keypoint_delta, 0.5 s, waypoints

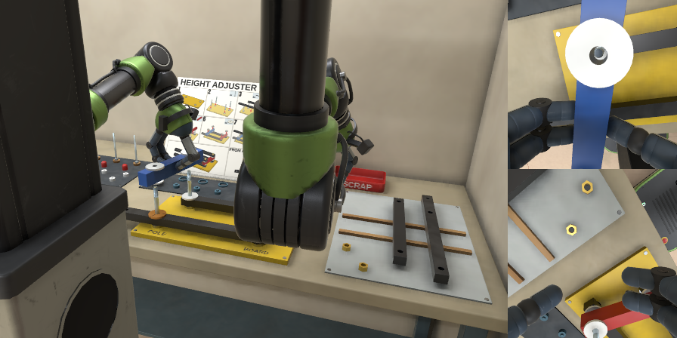R 162 360 782, -3 100 -2, -73 -3 -68, 50, tips 0 -34 131, 12 33 133, -12 33 132. L -178 364 897, -8 100 4, 84 9 -53, 19, tips 0 18 128, 12 -19 130, -12 -19 130. Base. Camera 496, 1 38 93, 100 -2 0

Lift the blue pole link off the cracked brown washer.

R500500500504499503498499497t500500500i500500500m500500500 L581505476489499506514502491t500489494i500510495m500509496 B500500500
